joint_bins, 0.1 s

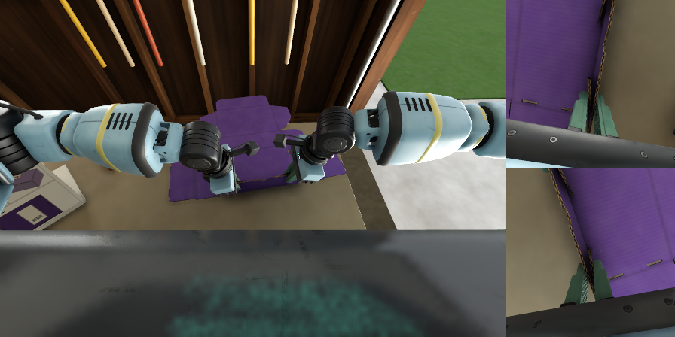R joints 101 40 -105 114 78 -59 -17, 420 -104 922, 10 27 -96, 99 7 12, 11. L joints 96 31 -101 118 67 -67 8, 393 49 921, 16 -23 -96, -98 -13 -13, 11. Torso joints 488. Base. Head 0 56. Camera 123 0 1399, 56 0 -83, 0 -100 0

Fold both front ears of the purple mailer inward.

128 128 128 128 129 128 127 18 128 128 128 128 127 128 128 20 128 128 128 128 128 128
